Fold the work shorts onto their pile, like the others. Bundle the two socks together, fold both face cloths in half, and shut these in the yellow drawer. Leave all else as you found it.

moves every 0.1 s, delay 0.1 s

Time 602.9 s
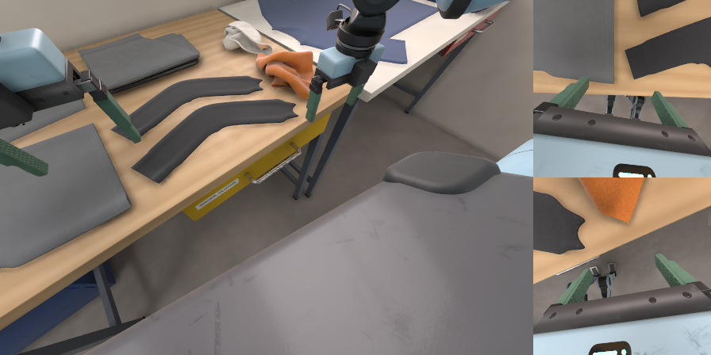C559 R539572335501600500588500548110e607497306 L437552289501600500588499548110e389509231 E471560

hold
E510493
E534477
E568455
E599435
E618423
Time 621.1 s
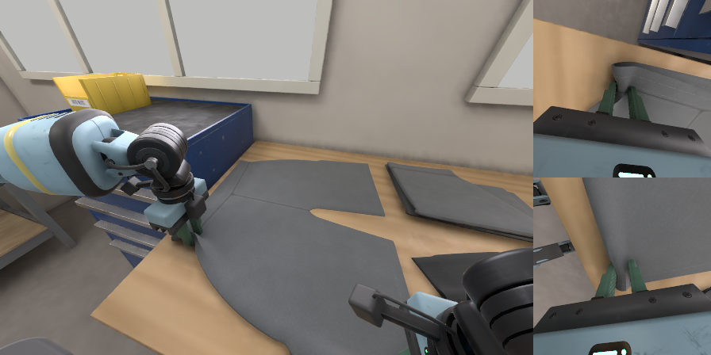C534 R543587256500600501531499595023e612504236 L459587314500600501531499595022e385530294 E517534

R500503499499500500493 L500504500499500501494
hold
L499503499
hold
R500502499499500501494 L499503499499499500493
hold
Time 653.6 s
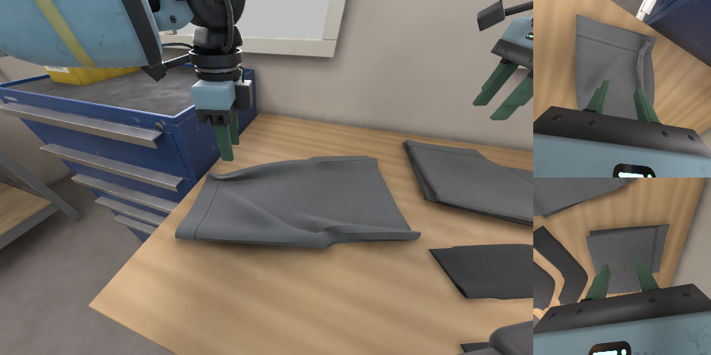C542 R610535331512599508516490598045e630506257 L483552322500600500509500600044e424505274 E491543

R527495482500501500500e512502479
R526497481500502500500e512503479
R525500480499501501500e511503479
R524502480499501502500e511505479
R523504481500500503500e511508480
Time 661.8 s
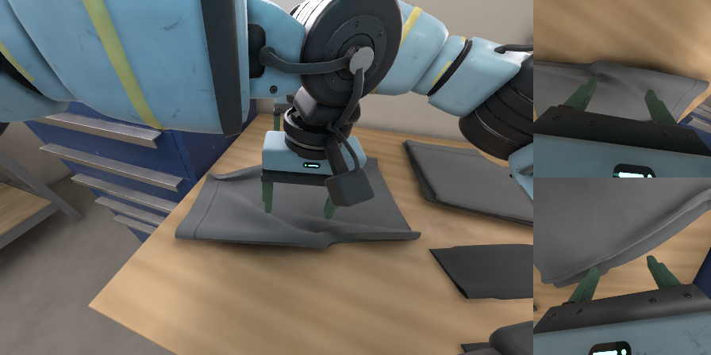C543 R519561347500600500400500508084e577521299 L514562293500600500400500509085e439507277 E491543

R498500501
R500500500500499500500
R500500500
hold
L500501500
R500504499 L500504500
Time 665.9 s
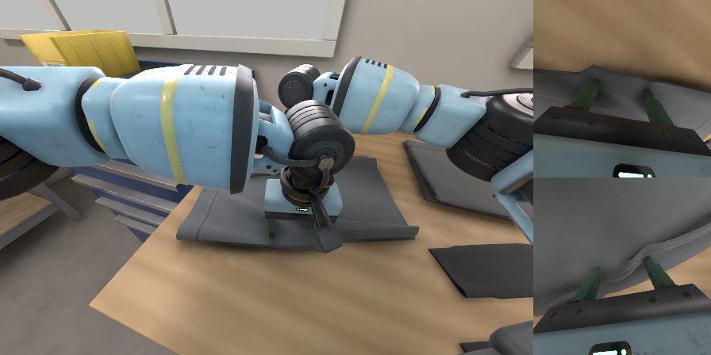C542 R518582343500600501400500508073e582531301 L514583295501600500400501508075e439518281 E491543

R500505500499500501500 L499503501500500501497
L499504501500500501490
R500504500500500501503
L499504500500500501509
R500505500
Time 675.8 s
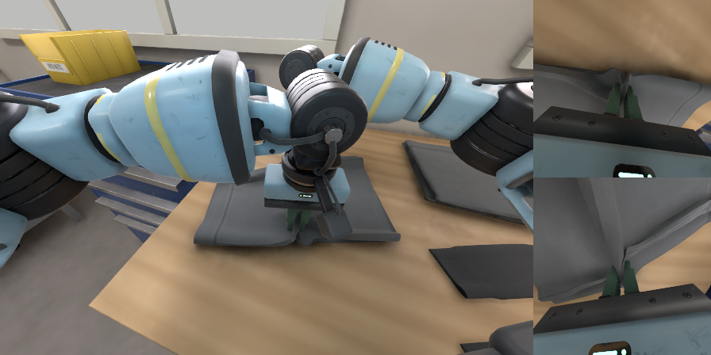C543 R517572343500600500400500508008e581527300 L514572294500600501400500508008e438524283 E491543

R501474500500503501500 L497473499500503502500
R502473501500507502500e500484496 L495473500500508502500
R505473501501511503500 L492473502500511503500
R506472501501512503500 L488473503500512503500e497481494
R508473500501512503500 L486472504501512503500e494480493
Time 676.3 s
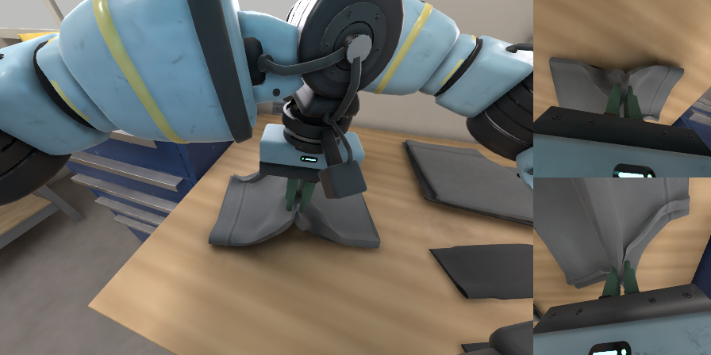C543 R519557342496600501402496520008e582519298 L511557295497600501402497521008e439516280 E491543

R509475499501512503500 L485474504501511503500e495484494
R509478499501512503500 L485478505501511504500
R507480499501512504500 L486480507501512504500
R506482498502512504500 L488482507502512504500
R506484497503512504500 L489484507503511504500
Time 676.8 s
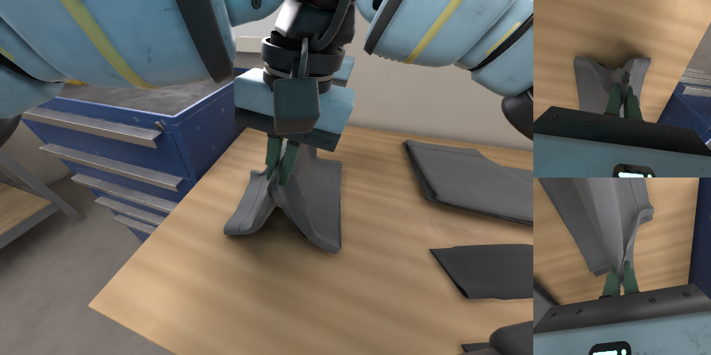C543 R523545342491599504409490541008e587515295 L503545298491600504410490542008e436509277 E491543

R506485497503512505500 L489486507503511505500
R505487496503512505500 L489487508503512505500
R505488496503511504500 L490488508504512505500
R505488496504511504500 L490488508504511505500
R505489496504512505500 L490488508504511505500
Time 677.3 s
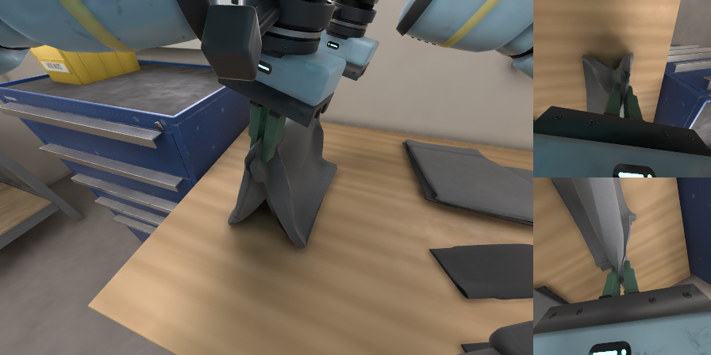C543 R526537340485598513421480559007e594512292 L497537302484598514422479559008e435505275 E491543

R505490495503512505500e514495492 L490489508504511505500
R505490496503511505500e513495492 L491490508503511505500
R505489495503511505500e512495492 L491490508503511504500
R504489496503512505500 L491489508504512504500
R504488496504512504500 L491488508505512504500
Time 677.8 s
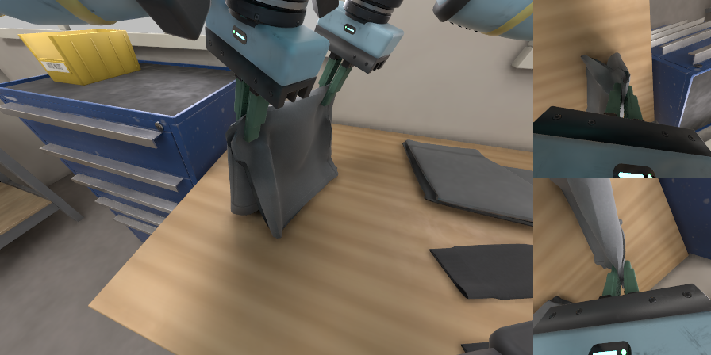C543 R529532337480595524438469572007e601510288 L492532307480595524438469572008e432502274 E491543

R504488495505511503500 L492489508505511504500
R504489495505511503500 L493489509505511503500
R504489495505512503500e506500497 L494488510505512503500
R503488495506512503500e504502499 L494488510505511503500
R503489495506511502500 L495489511506511502500
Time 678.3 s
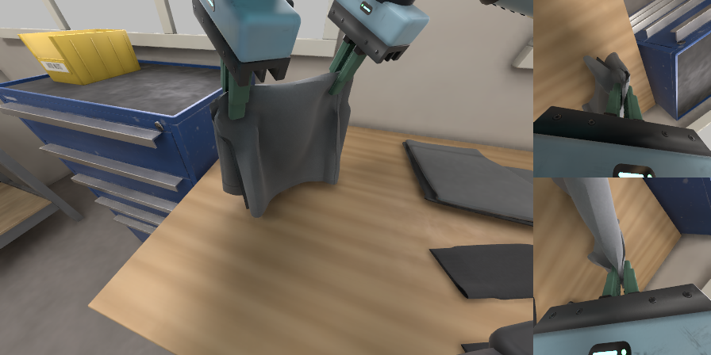C543 R531526335481592535455460580007e604509286 L488526311481592536455460580008e429500272 E491543

R503489494505511502500 L496490511506511502500e492505501
R502489493505511503500 L496489511506512503500e494509504
R502489493506511502500e501499499 L496489511505512503500e495511505
R502489493506511502500e498501501 L497489511505511502500e495509504
R501490493505511502500 L497491511505510502500e496507503
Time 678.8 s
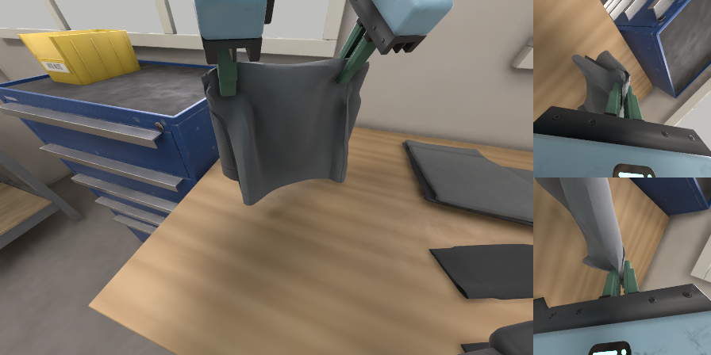C542 R532520331487586550476448582007e605508284 L485520318487586550477449583008e425504273 E491543

R501491493504509502500 L498492510505509502500e495506502
R500493495503507502500 L499493507504507501500
R500496497502505501500 L499495505503504501500
hold
hold
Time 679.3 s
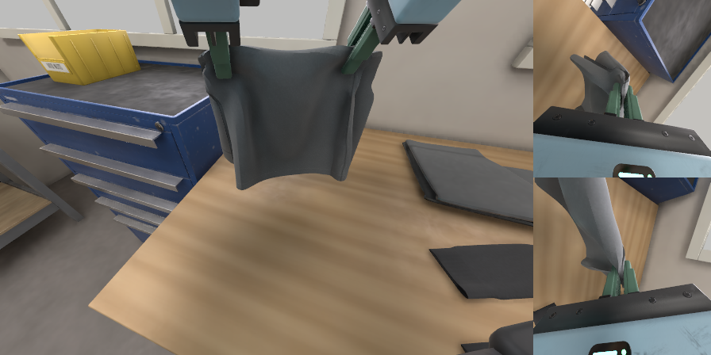C543 R533516329492582557489443581007e604505283 L485516322491582557488443581008e423505274 E491543

hold
L500500500500501500500
hold
hold
hold
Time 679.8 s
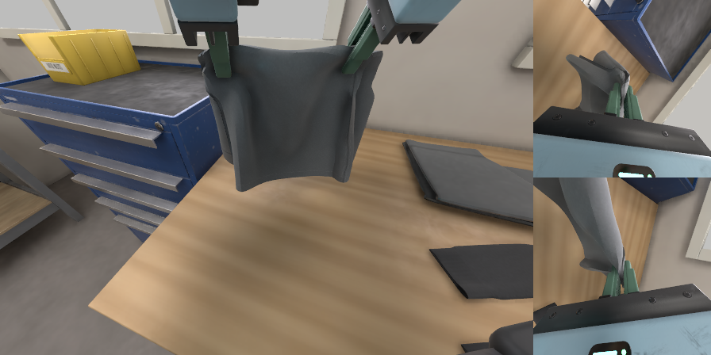C543 R533516329492582556488443581007e604505283 L484516322492582557489443581008e423505274 E491543

hold
hold
hold
hold
hold
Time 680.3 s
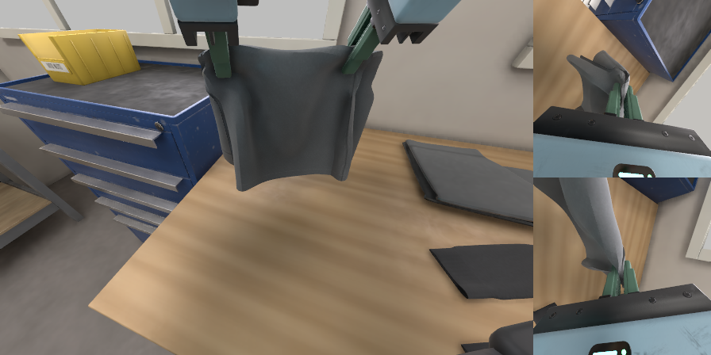C543 R533516329492582556488443581007e604505283 L484516322492582557489443581008e423505274 E491543

hold
hold
hold
hold
hold
hold
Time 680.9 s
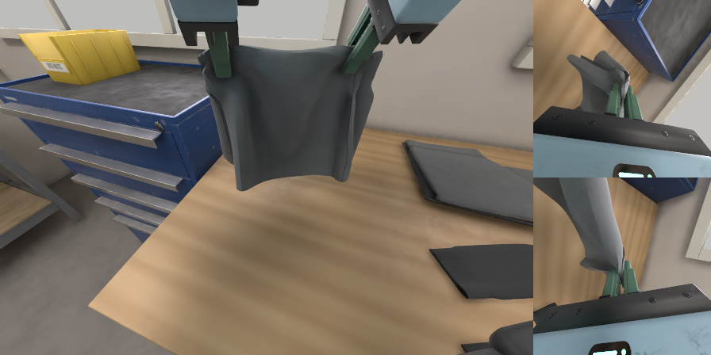C543 R533516329492582556488443581007e604505283 L484516322492582557489443581008e423505274 E491543

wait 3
B500498498
B500494495
B499490492
B498486488
B498483485
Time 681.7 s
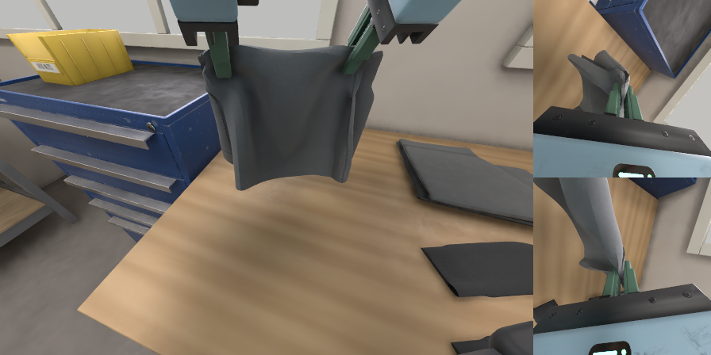C543 R533516329492582556488443581007e605505283 L485516322492582557489443581008e423505274 E491543

B498479482
B498476479
B497472476
B497470474
L501499499 B496468472
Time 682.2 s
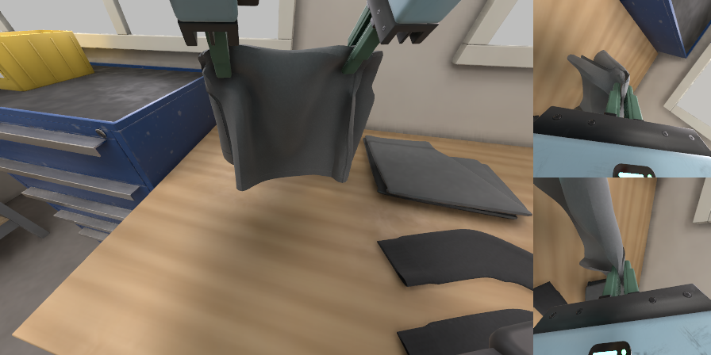C543 R533516329492582556488443581007e604505283 L485516322492582557489443581008e423505274 E491543

B496466471
B496464469
B496463468
B495462467
B495462467
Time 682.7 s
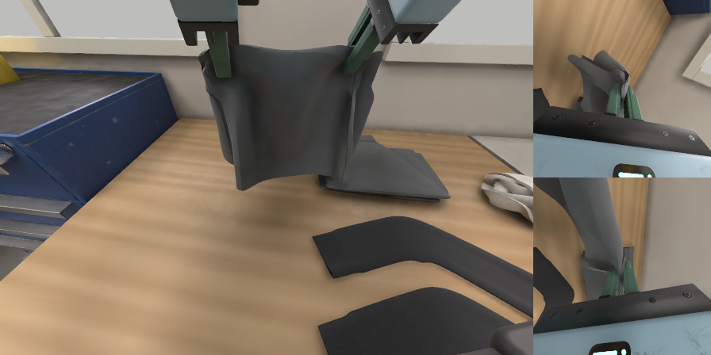C543 R533516329492582556488443581007e601505284 L485516322492582557489443581008e420505272 E491543

B496462467
B496463468
B496463468
B496465469
B496467471
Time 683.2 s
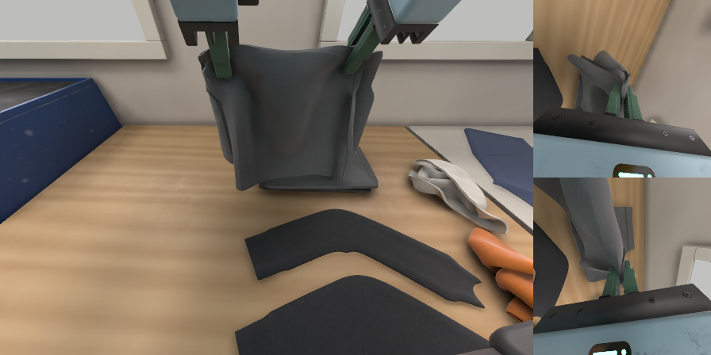C543 R533516329492582556488443581007e604505283 L485516322492582557489443581008e423505274 E491543

B496469473
B497471475
B497474478
B498477481
B498481483
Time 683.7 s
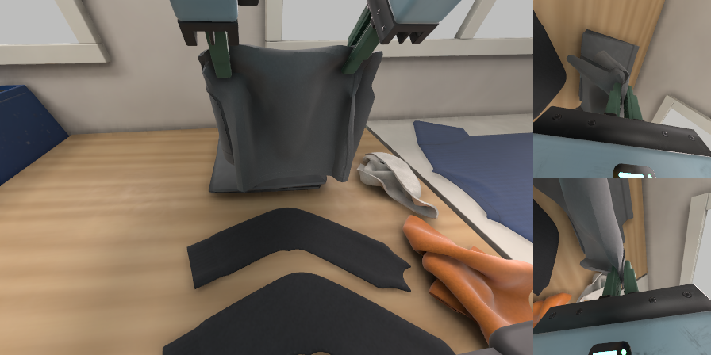C543 R533516329492582556488443581007e604505283 L485516322492582557489443581008e423505274 E491543

B499485486
B499488490
B499492494
B499497497
hold
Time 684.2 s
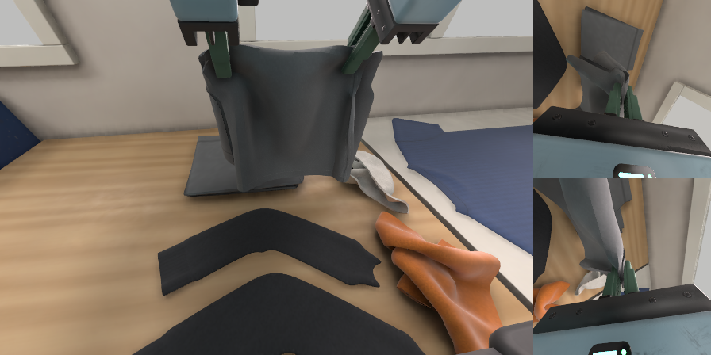C543 R533516329492582556488443581007e604505283 L484516322492582557489443581008e423505274 E491543

hold
hold
hold
hold
hold
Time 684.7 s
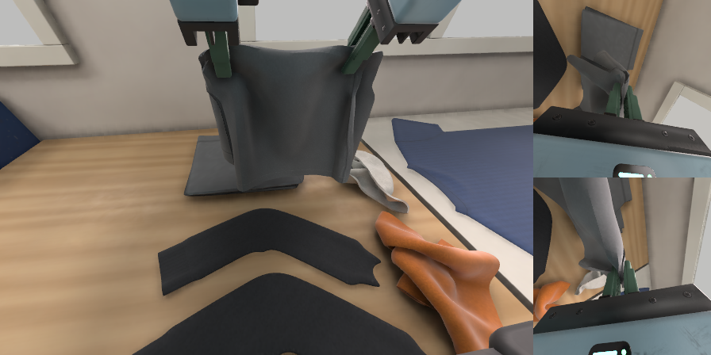C543 R533516329492582556488443581007e604505283 L485516322492582557489443581008e423505274 E491543

hold
E509491
E525475
E537463
E533467
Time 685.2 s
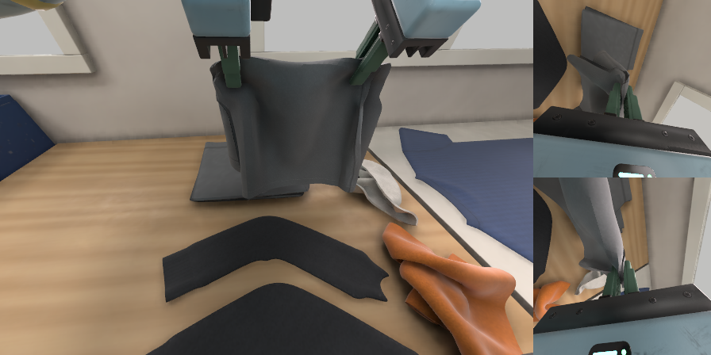C538 R540518325496582557495443582007e608507274 L492518322496582557495443582008e427507279 E496538

hold
hold
hold
hold
hold
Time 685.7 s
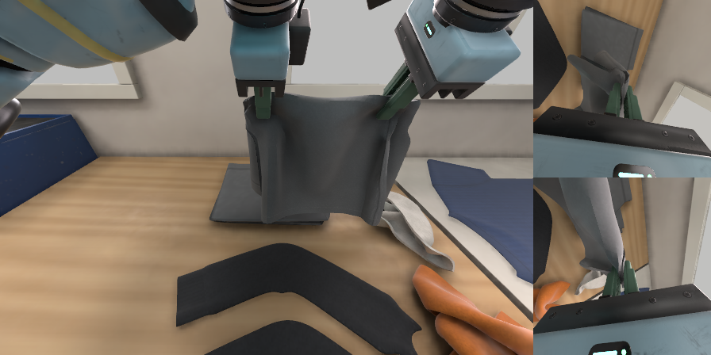C534 R547520322500582557501443582007e611509266 L499520322500582557501443582008e431509284 E500534

hold
hold
hold
hold
R496499505501500500500 L496499505501500500500
R492498510502500500500 L492498510502500500500e491496497
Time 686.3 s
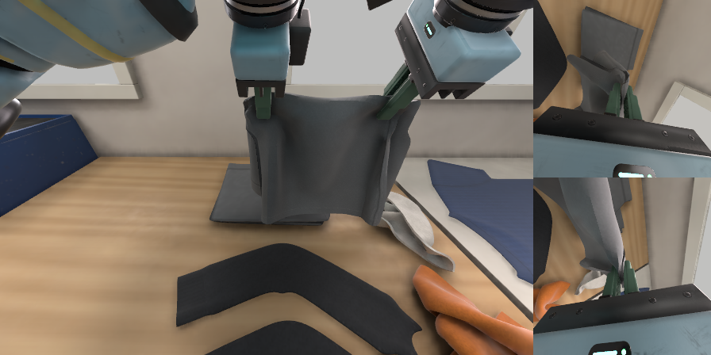C534 R547520322500582558500442582007e611509266 L498519323500581558501442581008e430509284 E500534

R486498517503500500500 L486498517503500500500e485492494
R483497523504500500500 L483497522503500500500
R481497527504500500500 L481497527504500500500
R481498529505500500500 L481497530505500500500
R482498530505500500500 L482497530505500500500
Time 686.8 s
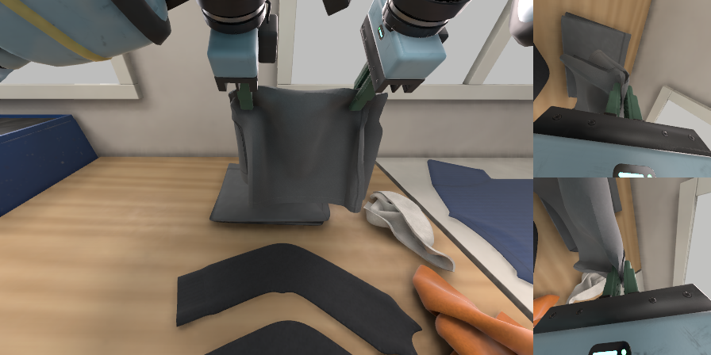C534 R538518335500578562500438578007e602508272 L489518335500578563501437578008e423508282 E500534

R483497531505500500500 L483497530504500500500
R485498531505501501500e480498509 L485497530504500499500
R486498531506500501500e481500508 L487498531505500499500e496510505
R488497531506500500500e481508512 L488498531505500500500
R489499531505500500500e480511513 L489499531505500500500
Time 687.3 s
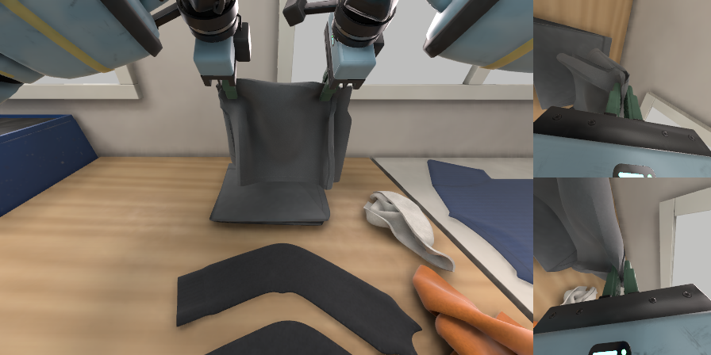C534 R530517352500572569500431572007e590509279 L481518352500573569500431573008e421512284 E500534

R490500532505500500500 L491498531505500500500
R491499532505500500500 L491499532505500500500
R493499532505500500500 L493499532505500500500
R494500533505500500500 L493500533504500500500
R495501534505500500500 L494501534504500500500
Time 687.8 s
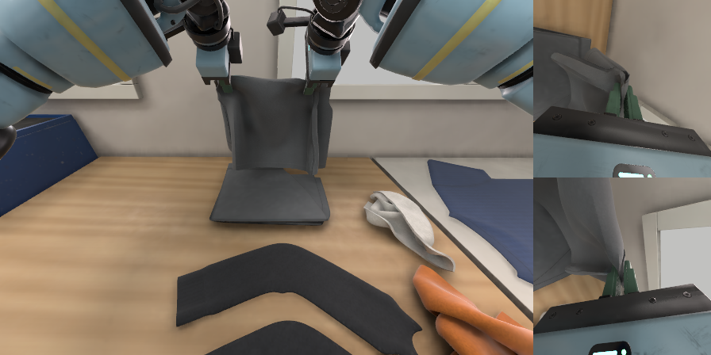C534 R525518370500567574500426567007e578512284 L477518370500567574500426567008e424514285 E500534

R495502534504500500500 L496501534505500500500
R496502532504500500500 L497501533505500500500
R498501530505500500500 L498501530504500500500
R499501523 L499501523503500500500
R500500516503500500500 L501500516503500500500
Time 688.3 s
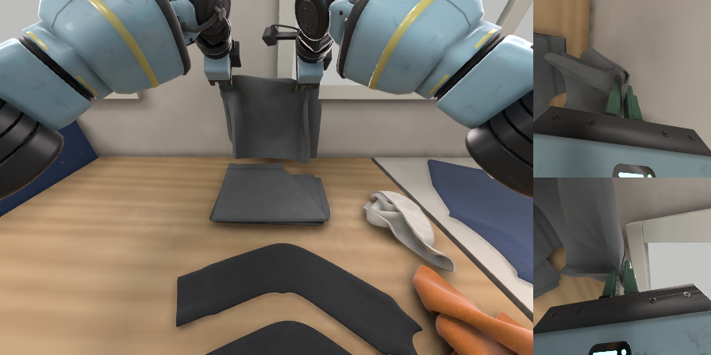C534 R523519386500563578500422563007e565515286 L475519387500563578500422563008e434516287 E500534

R500499508 L501499508
hold
hold
R500499500
hold
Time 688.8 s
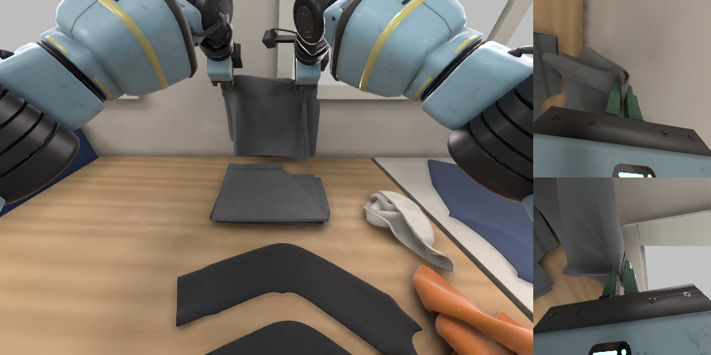C534 R523519389500562579500421562007e563516286 L475519389500562579500421562008e436516287 E500534

hold
hold
hold
hold
hold
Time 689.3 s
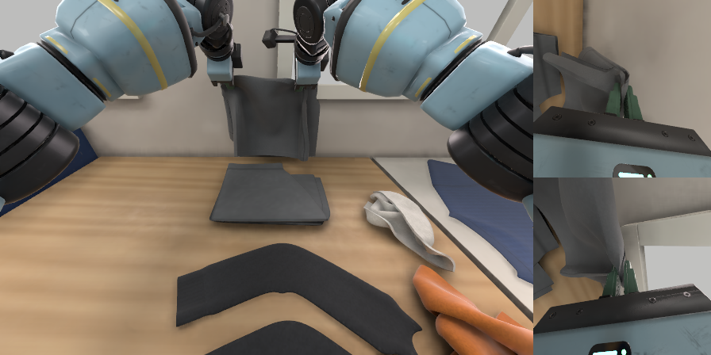C534 R523519389500562579500421562007e563516286 L475519389500562579500421562008e436516287 E500534

R500502498 L499502498
R500506496 L499506496
R500511494 L499511494
R499514492e518504500 L500514492
R500514490e519504500 L500515490
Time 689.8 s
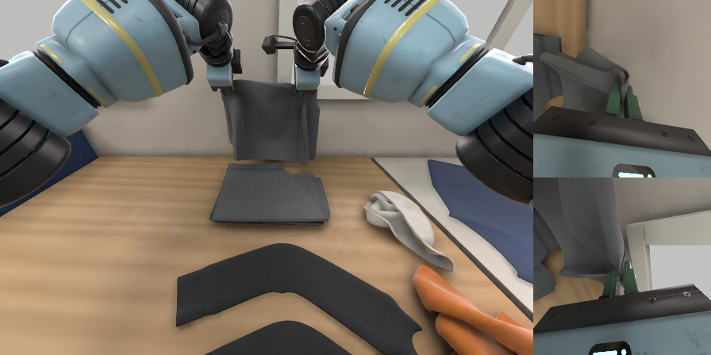C534 R523524386500562579500421562007e568517287 L475523386500562579500421562008e430519288 E500534

R500512488501500501500e519502500 L500513487501501500500
R500511486e520505499 L500511485
R500509484502500500500e519504499 L499510484502500500500
R500508482502500500500 L500508483
R500507482502500500500 L500507482502500500500
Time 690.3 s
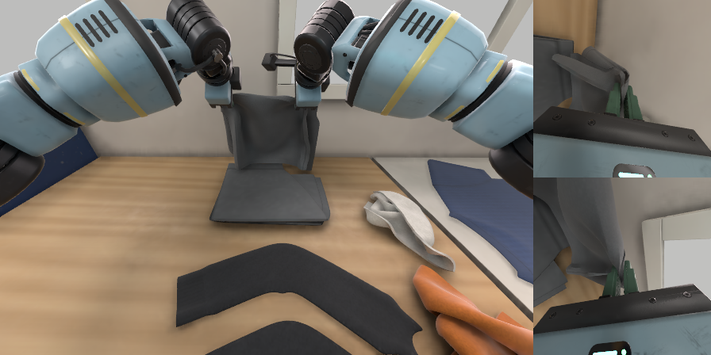C534 R523529378500559580500420559007e579519286 L475529378500559581500419559008e420523287 E500534

R500507482502500500500 L500507482502500500500
R499508482502500500500 L500509482502500500500
R499509483 L500509483
R500509483501500500500 L500510484501500500500
R500509484502500501500 L500510484
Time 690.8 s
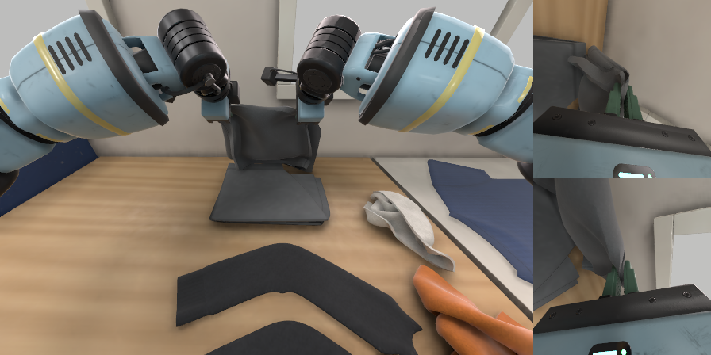C534 R523534369500557582500418557007e587521285 L475533369500556583500417556008e412525286 E500534

R500510484 L500510484501500500500
R500510484501500500500 L500510484502500500500
R500511484502500500500e509500497 L499511484
R500511484e509501497 L500512485501500500500
R500511485501500500500 L500512485
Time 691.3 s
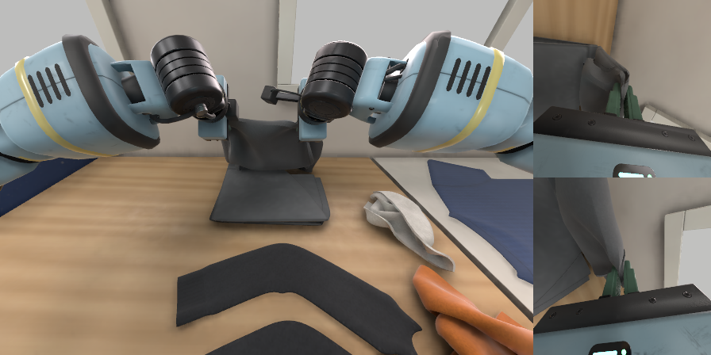C534 R523539360500554584500416554007e593523283 L475539360500554584500416554008e406528285 E500534

R500512486501500500500 L500512486501500500500
R500510488 L500510488
R500508490501500500500 L500508490501500500500
R500505493 L500506493
R500503496 L500503497
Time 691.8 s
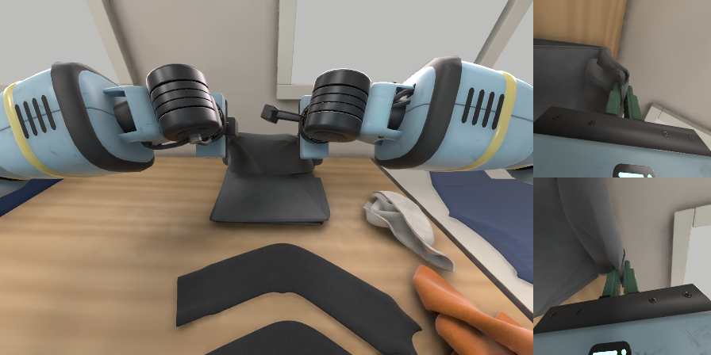C534 R523544354500553585500415553007e595525283 L475544354501553585500415553008e403531284 E500534

L500501499
hold
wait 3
R500501497 L500501497
R500504494 L500504494
R500507491501500500500 L500507491
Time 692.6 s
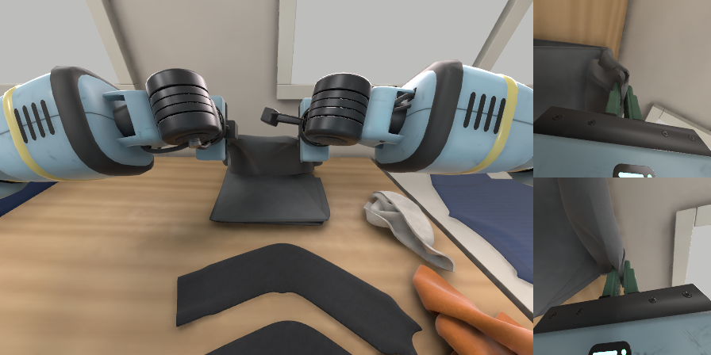C534 R523545353500553585500415553007e596525283 L475545353501553585500415553008e403531284 E500534

R500510488 L500510488501500501500
R501512486 L500512486
R500513485 L500513485
R500514485501500500500 L500514485
R500513486e503502499 L500514486501499500500
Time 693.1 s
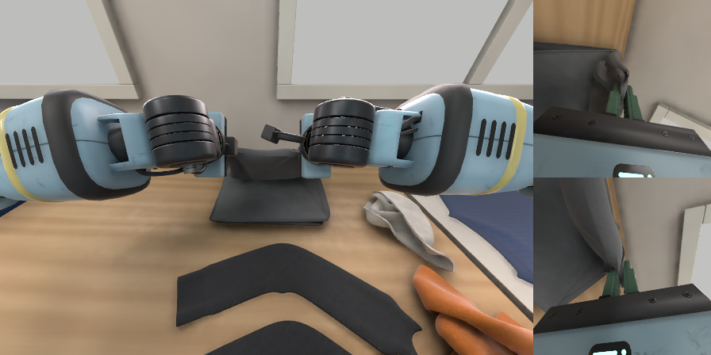C534 R523551346500552585500415552007e598529282 L475551346500552585501415552008e401534283 E500534

R500514487 L500515487
R500514487 L500515487
R500515487 L500514488
R500515488501500500500 L500515488
R500515488 L500516488501500500500
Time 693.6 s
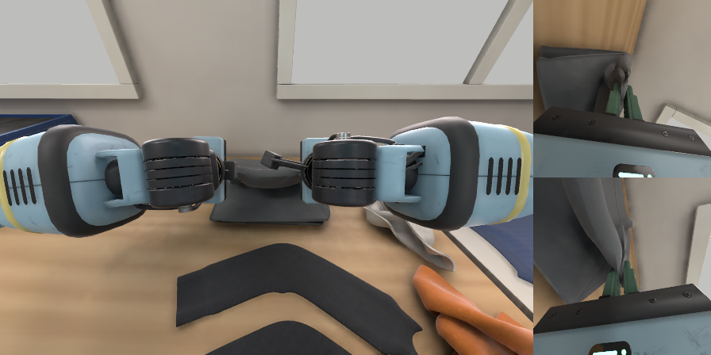C534 R523559339500552586500414552007e600531282 L475559339500551586500414551008e399538283 E500534

R500516488 L500516489e496505499
R500517489 L500516489
R500516490501500500500 L500516489
R500516490 L500517490
R499514491 L500515492501500500500
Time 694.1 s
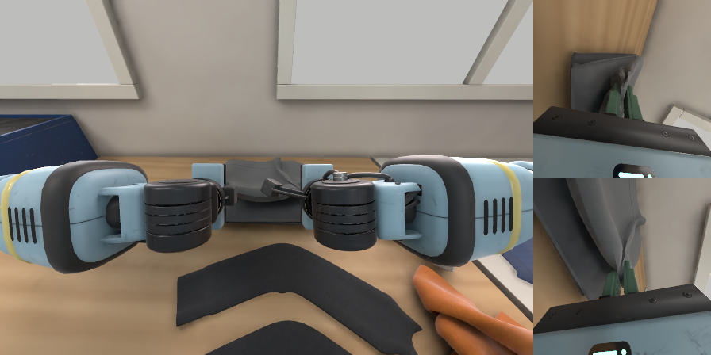C534 R523567334500551586500414551007e600535283 L475567333500550586500414550008e399542283 E500534

R500512493 L500512494
R500509495 L500508496
Re500499500 L500504497
hold
hold
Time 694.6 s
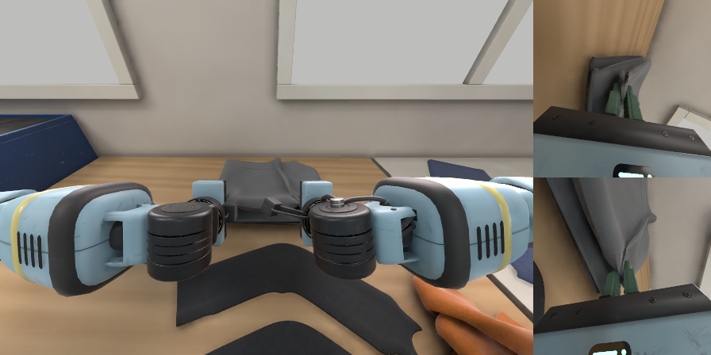C534 R523573330500550586500414550007e600538283 L475573330500550587500413550008e398545283 E500534

hold
R500500500501500500525 L500500500500500500524
hold
hold
hold
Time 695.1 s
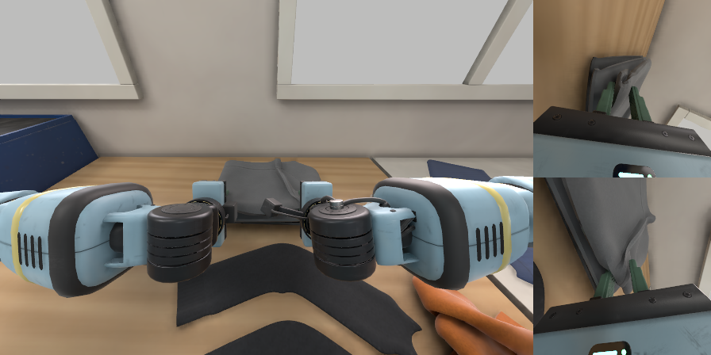C534 R523573330500549587500413549032e600538284 L475573330500550587500413550032e398545283 E500534

hold
hold
R500499494499500500500 L500499495
R499499488 L501498489499500500500
R498497482499500500500 L501497483
R499496477498500500500 L501496478498500500500
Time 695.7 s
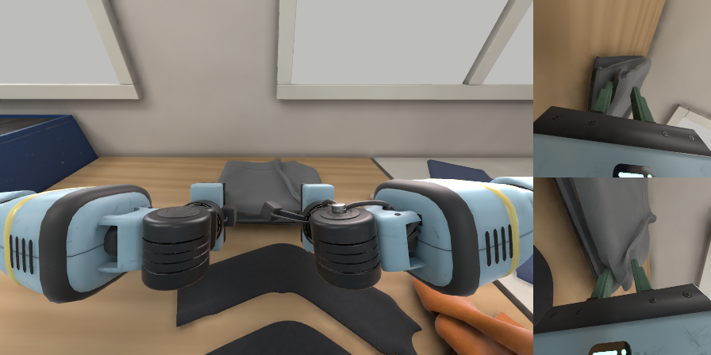C534 R523572326500551586500414551032e599538284 L475572326500550586500414550032e399545283 E500534

R500494474498500500500 L500494475498500500500e502488501
R501493475498500500500e499492500 L499493474498500500500e502478500
R503492477495500500500e501491498 L497493475495500500500e500475498
R505492478491500500503e504490497 L496493477491500500503e498475495
R507491479489500500500 L494493478489500500500e495480494
